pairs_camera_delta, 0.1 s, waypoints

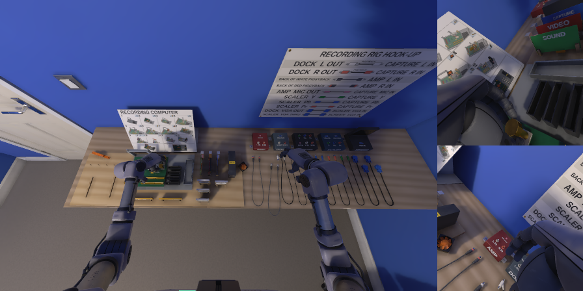R 331 86 707, 0 41 91, -26 -88 40, 62, tips 15 8 124, 24 85 125, 5 85 125, -11 40 66, -27 38 59. L -347 122 869, 0 41 91, -60 73 -33, 28, tips 15 -25 124, 22 -67 125, 5 -68 125, -11 -40 65, -27 -38 59. Base. Head 0 66. Camera 926, 0 -41 -91

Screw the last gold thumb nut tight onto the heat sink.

R: position x=+0 y=+0 z=+0 grip=+1 thumb thumb_x=+0 thumb_y=-1 thumb_z=+0 index index_x=+0 index_y=+0 index_z=+0 middle middle_x=+0 middle_y=+0 middle_z=+0 ring ring_x=+0 ring_y=+0 ring_z=+0 little little_x=-1 little_y=+0 little_z=-1 | L: position x=+0 y=+0 z=+0 rotation rx=+0.1 ry=-0.5 rz=-0.7 grip=-10 thumb thumb_x=+0 thumb_y=-5 thumb_z=+0 index index_x=+0 index_y=+3 index_z=+0 middle middle_x=+0 middle_y=+7 middle_z=+0 ring ring_x=+0 ring_y=+0 ring_z=+0 little little_x=+0 little_y=+0 little_z=-1 | base forward=+0 left=+0 turn_left=+0.0 | head pan=+0.2 tilt=+0.0
